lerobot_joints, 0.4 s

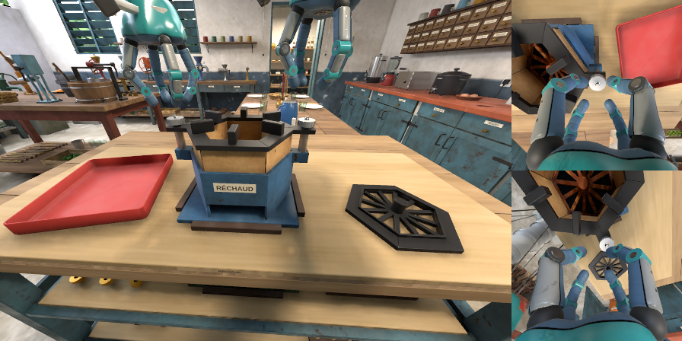R joints 106 33 -87 84 110 -83 137, 464 -47 250, 0 0 -100, 39 -92 0, 41, tips 0 -28 123, 26 0 123, 0 26 123, -26 0 123. L joints 79 49 -60 97 -89 100 -161, 472 190 222, -1 1 -100, -72 69 1, 41, tips 0 28 123, 26 0 123, 0 -26 123, -26 0 123. Torso joints 503. Base. Head 6 32. Camera 166 9 269, 85 8 -52, 10 -100 0
{"right_j1.pos": 105.8, "right_j2.pos": 33.3, "right_j3.pos": -86.6, "right_j4.pos": 84.1, "right_j5.pos": 109.9, "right_j6.pos": -83.0, "right_j7.pos": 136.8, "right_grip.pos": 33, "right_thumb_x.pos": 0.0, "right_thumb_y.pos": -28.2, "right_thumb_z.pos": 123.1, "right_index_x.pos": 26.4, "right_index_y.pos": 0.0, "right_index_z.pos": 123.2, "right_middle_x.pos": 0.0, "right_middle_y.pos": 26.3, "right_middle_z.pos": 122.8, "right_ring_x.pos": -26.3, "right_ring_y.pos": 0.0, "right_ring_z.pos": 122.8, "left_j1.pos": 78.7, "left_j2.pos": 49.4, "left_j3.pos": -59.7, "left_j4.pos": 96.9, "left_j5.pos": -89.4, "left_j6.pos": 100.1, "left_j7.pos": -161.0, "left_grip.pos": 32, "left_thumb_x.pos": 0.0, "left_thumb_y.pos": 28.0, "left_thumb_z.pos": 123.1, "left_index_x.pos": 26.0, "left_index_y.pos": 0.0, "left_index_z.pos": 122.8, "left_middle_x.pos": 0.0, "left_middle_y.pos": -26.1, "left_middle_z.pos": 122.8, "left_ring_x.pos": -26.0, "left_ring_y.pos": 0.0, "left_ring_z.pos": 122.8, "t1.pos": 502.8, "forward.pos": 0.0, "left.pos": 0.0, "turn_left.pos": 0.0, "pan.pos": 5.7, "tilt.pos": 31.6}

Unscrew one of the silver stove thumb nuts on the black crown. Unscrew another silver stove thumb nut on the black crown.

{"right_j1.pos": 104.6, "right_j2.pos": 31.8, "right_j3.pos": -91.5, "right_j4.pos": 80.4, "right_j5.pos": 110.0, "right_j6.pos": -78.7, "right_j7.pos": 160.0, "right_grip.pos": 33, "right_thumb_x.pos": 0.0, "right_thumb_y.pos": -27.5, "right_thumb_z.pos": 123.1, "right_index_x.pos": 27.9, "right_index_y.pos": 0.0, "right_index_z.pos": 123.5, "right_middle_x.pos": 0.0, "right_middle_y.pos": 28.2, "right_middle_z.pos": 123.5, "right_ring_x.pos": -28.2, "right_ring_y.pos": 0.0, "right_ring_z.pos": 123.5, "left_j1.pos": 78.3, "left_j2.pos": 49.0, "left_j3.pos": -60.1, "left_j4.pos": 96.6, "left_j5.pos": -90.1, "left_j6.pos": 99.4, "left_j7.pos": -162.0, "left_grip.pos": 33, "left_thumb_x.pos": 0.0, "left_thumb_y.pos": 27.5, "left_thumb_z.pos": 123.2, "left_index_x.pos": 27.4, "left_index_y.pos": 0.0, "left_index_z.pos": 123.6, "left_middle_x.pos": 0.0, "left_middle_y.pos": -27.4, "left_middle_z.pos": 123.6, "left_ring_x.pos": -27.4, "left_ring_y.pos": 0.0, "left_ring_z.pos": 123.6, "t1.pos": 504.9, "forward.pos": -0.2, "left.pos": 0.0, "turn_left.pos": 0.0, "pan.pos": 5.7, "tilt.pos": 31.6}
